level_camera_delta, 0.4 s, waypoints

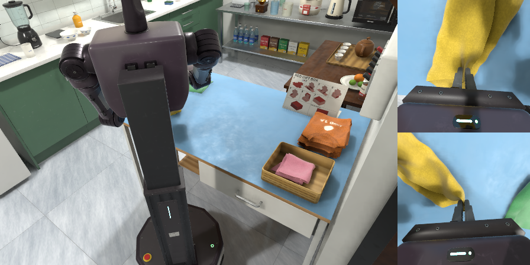R -187 868 1434, 0 100 4, 11 -4 99, 4. L -318 916 1286, 0 100 0, 82 0 -57, 6. Base. Camera 1739, -4 63 77, 100 6 0

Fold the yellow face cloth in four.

R500500500500500500497 L498503501500500500501 B500499500
